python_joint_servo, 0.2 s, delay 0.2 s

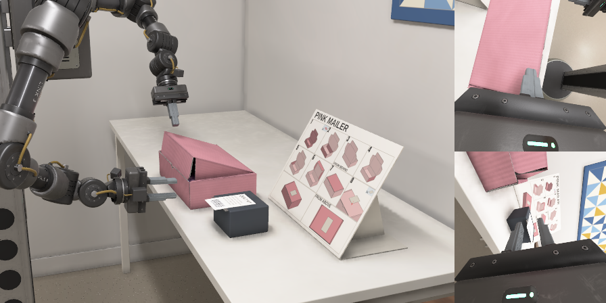R joints -32 25 -42 106 48 15 -76, 312 -244 882, 100 3 -8, 8 1 100, 30. L joints 86 37 -121 120 -26 -10 -109, 414 99 973, 2 -58 -81, -100 -3 -1, 0. Torso joints 870. Base. Camera -32 -1623 1412, 33 90 -29, 94 -34 1
right.servo_j([-0.557, 0.441, -0.736, 1.852, 0.845, 0.261, -1.330])
right.gripper.move(0.030)
left.servo_j([1.503, 0.652, -2.117, 2.088, -0.447, -0.172, -1.901])
left.gripper.move(0.000)
torso.move(0.870)
base.move(0.000, 0.000, 0.000)

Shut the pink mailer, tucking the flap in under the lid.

right.servo_j([-0.548, 0.485, -0.675, 1.809, 0.841, 0.250, -1.231])
left.servo_j([1.556, 0.385, -2.111, 1.990, -0.592, -0.207, -1.663])
torso.move(0.871)
